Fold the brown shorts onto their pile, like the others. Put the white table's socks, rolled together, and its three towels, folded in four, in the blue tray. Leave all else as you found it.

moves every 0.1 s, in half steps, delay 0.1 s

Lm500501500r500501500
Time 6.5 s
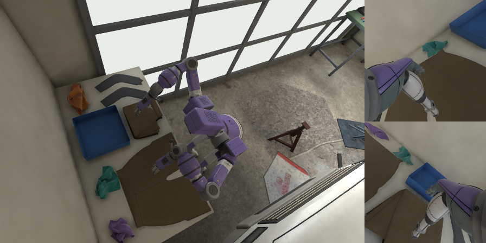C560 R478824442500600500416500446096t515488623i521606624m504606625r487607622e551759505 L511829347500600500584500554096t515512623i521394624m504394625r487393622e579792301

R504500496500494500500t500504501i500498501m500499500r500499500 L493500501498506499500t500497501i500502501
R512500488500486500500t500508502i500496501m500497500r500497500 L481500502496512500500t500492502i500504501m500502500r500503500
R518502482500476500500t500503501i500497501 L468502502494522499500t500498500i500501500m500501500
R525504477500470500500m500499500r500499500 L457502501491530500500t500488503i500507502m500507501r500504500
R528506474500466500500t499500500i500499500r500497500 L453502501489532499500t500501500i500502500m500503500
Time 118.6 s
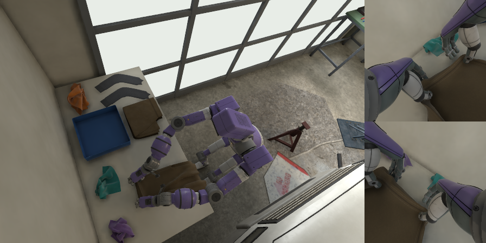C560 R473859325491599488413486453030t515524624i521570625m504569625r487570622e535794406 L486858295481598504597518515030t515476624i521431625m504431626r488430621e592813303

R486466497496500507500t500494500i500505500m500505500r500504500 L492466489498500513500t500506500i500495500m500495500r500495500
R487436500496498507500i500503500m500503500e490464515 L498436486499500511500i500497500
R494428508500494504500e488456525 L512422484497510505500t500503500
R502436519504488502500t500499500e487460536 L530432479496520498500t500500501
R510448529505484498500t500501500e488460547 L551442474496526496500t500499500
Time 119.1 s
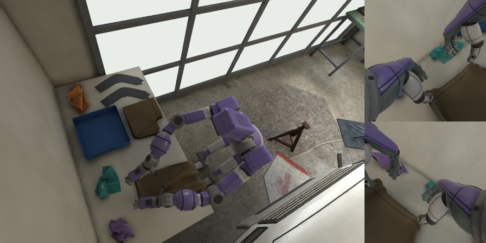C560 R470848325486598485415481451042t515518624i521575625m504575625r487575622e534789409 L485848293474596503596526512042t515482624i521425625m504425626r487425622e595812298

R519458538506482496500e488466556 L568452471495528493500
R526466546507482495500e490472562 L581462471495526491500e559488440
R532472549507482495500e491474563 L588470472497526492500
R534478548506484496500 L589476473497524492500
R535484546508484497500 L588482475497524492500
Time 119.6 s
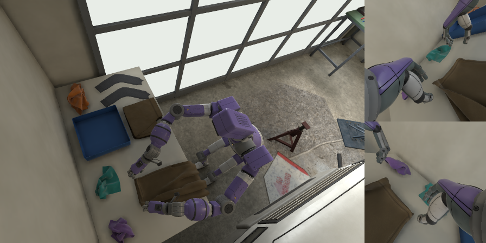C560 R476838336490599489423485438041t515519624i521575625m504575625r487575622e531780423 L503836286480598504597521489041t515481624i521425625m504425626r487424622e608808284

R539488548509484495500 L591488474496526489500
R541490547507482495500 L590490475498526490500
R544496546507480495500 L588496479498530490500
R544498546506480496500 L588498481495532491500
R548500544504478496500e509488554 L586502484495534491500
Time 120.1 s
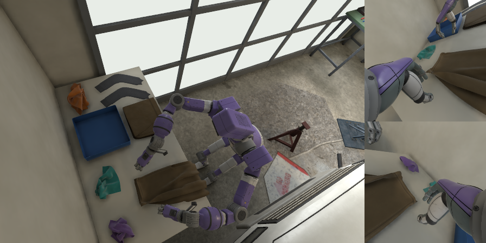C560 R486835348494600494433492426041t515519624i521575625m504575625r487575622e531777439 L526832279487599504593514466041t515481624i521425625m504425626r487424622e624807275

R551500545504478496500e511494555 L586500484495534491500
R555500547504478496500e513498555 L587502487495534491500
R557500548506478496500e515498554 L586500489495534491500
R559502547507478495500e516498553 L587502492496534489500
R559500543504480496500e517496546 L580500492498532490500
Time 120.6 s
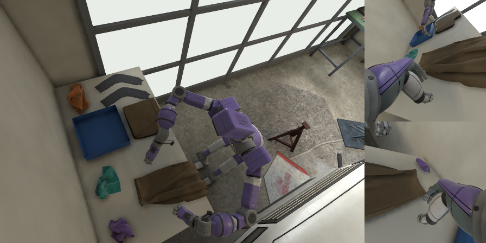C560 R500835360497600497449496414041t515519624i521575625m504575625r487575622e534776454 L548832276495600502580505440041t515481624i521425625m504425626r487424622e637805270

R548504535504484496500 L563502493499524493500
R531498522504488497500 L544498497498516495500
R517502511 L523504498500510496500
L507502499
R500500500
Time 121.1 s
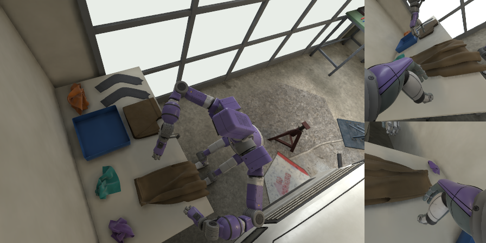C560 R511835368500600501460500408041t515519624i521575625m504575625r487575622e537775462 L563832274500600500567500426041t515481624i521425625m504425626r487424622e645803269

hold
L501500503m500501500
L499502520498502499500
L500506540496504498500r500502500
L500512563496508498500t500495499i500503499m500502499
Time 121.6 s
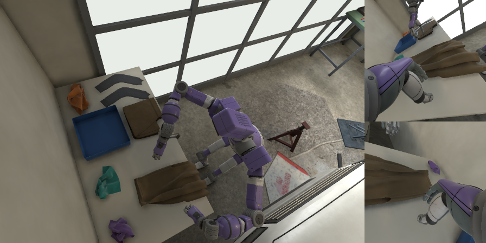C560 R511835368500600501460501408041t515519624i521575625m504575625r487575622e537775462 L563832277501600500566499425041t515481624i521425625m504426626r487424622e645803269

L500516576496510498500t500498500i500502500m500502500
L499520580496510498500t500495500i500502500m500502500r500501500
L500524580497510496500t501489498i500506499m500504499r500502500
L501528579497510496500t500499500i500501500m500501500
L499530578498510499500t500494499i500504500m500503500r500502500e484516505
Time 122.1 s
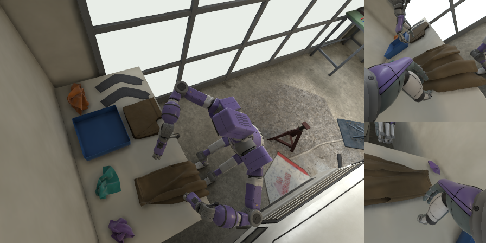C560 R511835368500600501460501408041t515519624i521575625m504575625r487575622e537775462 L563838296503600496559495419027t516472623i521431625m504430625r488428621e644807270

L498534577498508499500t499505501i500499501m500500501e481516506
L498534577498508499500
L499536575m500499500
L499542569
L499556555501500498500
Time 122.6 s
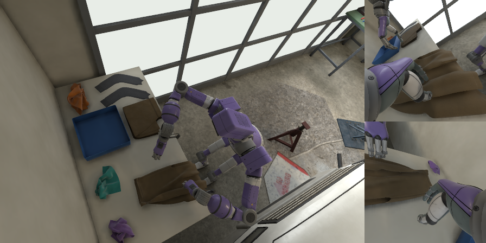C560 R511835368500600501460501408041t515519624i521575625m504575625r487575622e537776462 L563848318504600494554493416032t515477624i521430626m504430625r488429621e638814273

L497562537
L497558519500500500500
L498540504
L500522500
hold
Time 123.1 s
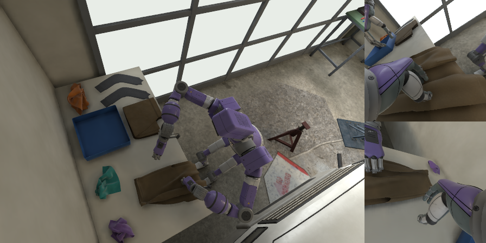C560 R511835368500600501460501408041t515519624i521575625m504575625r487575622e537776462 L562860323504600494554492416032t515477624i521430626m504429625r488429621e638819276

L500500500
hold
Lt500498500i500502500m500502500r500502500
L499500502t501492499i500505499r500506500
Lt502482496i500511498m500505499r500506500
L498500504t503472490i499516495m500508497r500505500
L498500504t503472488i499517494m500510497r500504500
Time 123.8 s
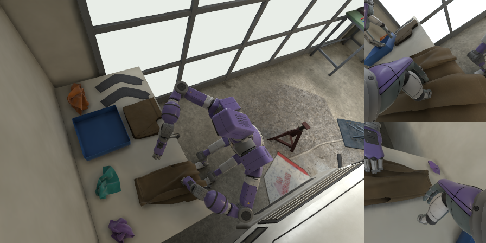C560 R511835368500600501460501408041t515519624i521575625m504575625r487575622e537776462 L562860323504600494554493416019t516468623i521435625m504432625r488434621e638819276

L497500505t502482492m500508498r500504500
Li500512496m500505499r500504500
L498500504t502485493i500513496m501504499r500504500
L498500504t502483492i500515495m501505499
L498500504t502483493m500505499r500503500
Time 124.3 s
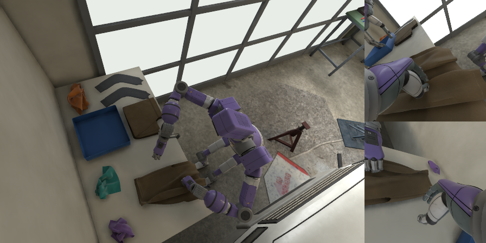C560 R511835368500600501460501408041t515519624i521575625m504575625r487575622e537776462 L562860324504600494554493416000t517455619i521442623m504441623r488440622e637820276

L498500504t502482491i499516494m500506498r500503500
L498500504t502481491i498517494m500507498r500503500
L498500504t502480490i498518493m500507498r500503500
L498500504t502478488i498519492m500508497
L498500504t503477488i498520492m501508497r500503500
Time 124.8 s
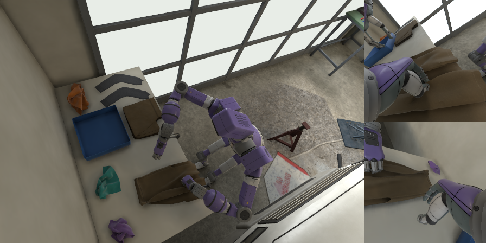C560 R511835368500600501460501408041t515519624i521575625m504575625r487575622e537776462 L561860325504600494554493416000t517455620i522442625m504443624r487444622e636820277

L498500504t502476488
L498500504m501508496
Lt502475487i495520491m500509496r500502500
Lm500510496
Lr500502499
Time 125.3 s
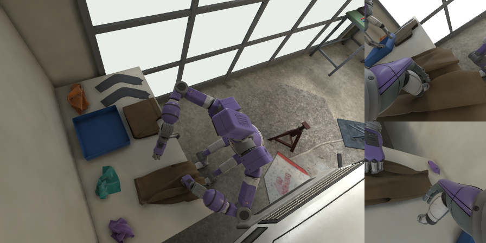C560 R511835368500600501460501408041t515519624i521575625m504575625r487575622e537776462 L561860326504600494554493416000t516453620i527445625m504444624r487447622e636820277

Lt504477487i491513494r500502499
Lm501510496
Li495516492
Lt509477488i500519491m501513494r500501500
hold
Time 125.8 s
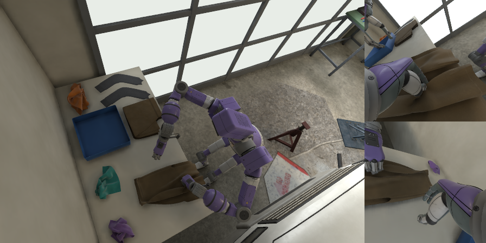C560 R511835368500600501460501408041t515519624i521575625m504575625r487575622e537776462 L561860326504600494554493416000t508452619i517446625m504440627r487449621e636820277

Li501520491
Lm501515493r500501500
Lt509477487r500502500
hold
L500498500
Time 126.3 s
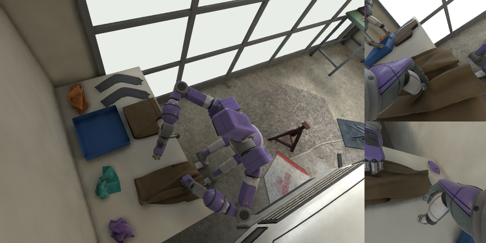C560 R511835368500600501460501408041t515519624i521575625m504575625r487575622e537776462 L561860326504600494554493416000t509451620i521449624m504440627r487450622e636820277

L502488496502500501500
L504478493504500502500
L506470487505500503500
L508466484505500503500
L509466478507500504500
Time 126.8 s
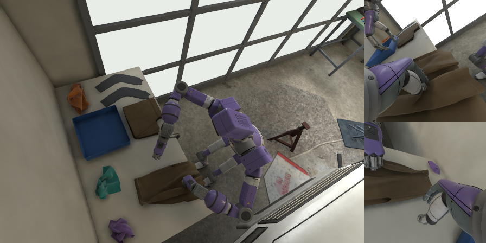C560 R511835368500600501460501408041t515519624i521575625m504575625r487575622e537776462 L562855324502600496554496416000t509451620i521449624m504440627r487451622e637819276

L510470471508500506500
L512480466513498509500
L515486461517498511500
R500500500 L516492459517498511500
L515494461515498510500
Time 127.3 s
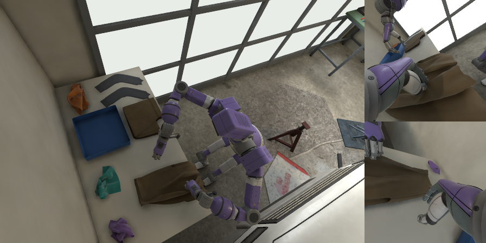C560 R511835368500600501460501408041t515519624i521575625m504575625r487575622e537776462 L565849316495600507554509416000t509451620i521449624m504440627r487451622e646815273

L513494460515498510500
L513496460515498510500
L514500458517496511500
L514506458521496512500
L513512460522498515500e534498503
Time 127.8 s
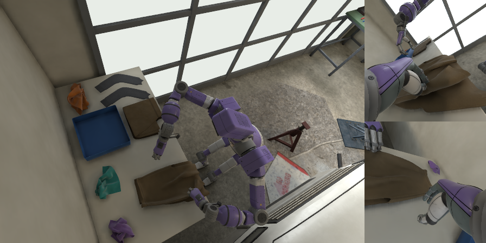C560 R511835368500600501460501408041t515519624i521575625m504575625r487575622e537776462 L568848305484596524554529421000t509451620i521449624m505440627r487450622e659813272

L512518461523498516500
L511524463522496515500
L511528468520496514500
L510532471518498513500
L507532477516498512500
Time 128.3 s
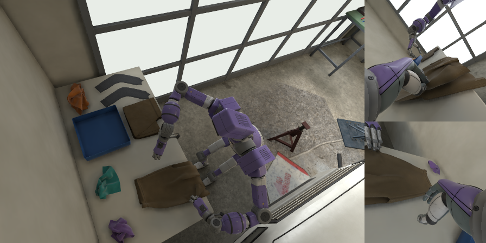C560 R511835368500600501460501408041t515519624i521575625m504575625r487575622e537776462 L570853297471587539551549429000t509451620i521449624m505440627r487450622e664815274

L504524482513498509500
L504514488
L500506496502500501500
hold
L500500500500500500500
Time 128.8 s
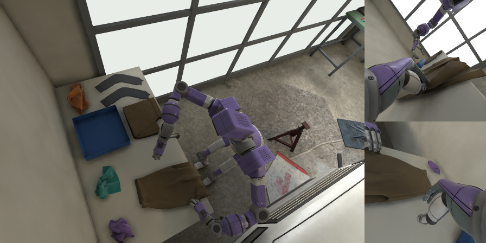C560 R510835368500600501460501408041t515519624i521575625m504575625r487575622e537776462 L571857294466582546549557434000t509451620i521449624m505440627r487450622e664820277

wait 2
R503500499500498500500 L500502500t509481490i499514493m500514493r501500500
R505502498498496499500m500499500 L500504500t507495499i499506498m500509496r500497500
R513504497498492499500 L501504498t506511504i499494501m500502498r500492500
R521504495500492500500 L501504498t506511504i499495501m500504498r500494500
R529504492500490500500i500499500 L502502496t508519505i499489501m500499498r500491499
R532506489500490500500t500501500i500500501m500499500r500499500 L502502496t505510502i499494500m500500499r500498500
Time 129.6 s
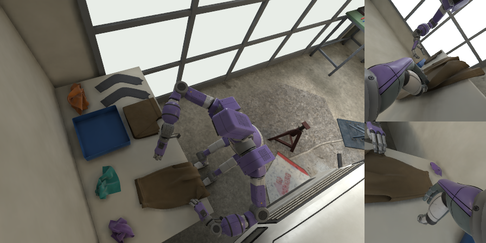C560 R514835367500600500465500406040t515519624i521575625m504574625r487575622e537776462 L571858294466582546549557434002t514461623i521444625m504443625r487443622e664821277

R539508488498484499500t500503500i500499500 L505500489498500499500t500508500i500494500m500495500r500494500
R548508484498476499500t500501500 L512496481495500497500t499500499i500499500m500499500r500499500
R554510482500472500500t500503500i500497500m500499500r500499500e495498491 L515492474492500494500t499504499i500495500m500494500r500494500
R560512478500472500500t500499500i500500501 L516488472490500493500t499500500i500499500m500498500r500498500
R564512478500472500500t500502500i500499500r500498500 L513480482487502491500t499506500i500494500m500493500r500493500
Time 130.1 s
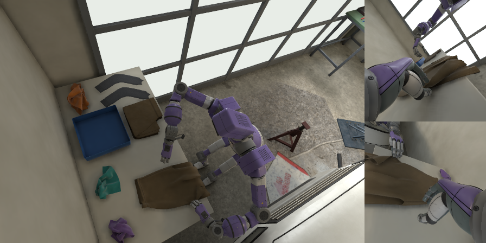C560 R524837364500600500481500402037t515521624i521573625m504573625r487574622e537777461 L573857290468584543550554432017t516470624i521437625m504438625r487438622e665819276

R564512478500474500500t501509499i500495499m500497500r500498500 L508468497480504486500t500502500i500499500m500498500r500498500
R564512478500474500500t500501500i500498499m500501500 L510456512475506483500t500505500i500495500m500495500r500495500
R567514477500474500500t500505499i500495499m500498499r500499500 L513446520471508481500t500501500i500499500m500498500r500499500
R563516480498474499500t499497500i500501500m500499500 L517454529472508480500t500503500i500497500m500497500r500497500e504450484
R563516482498472499500 L518468536472508480500
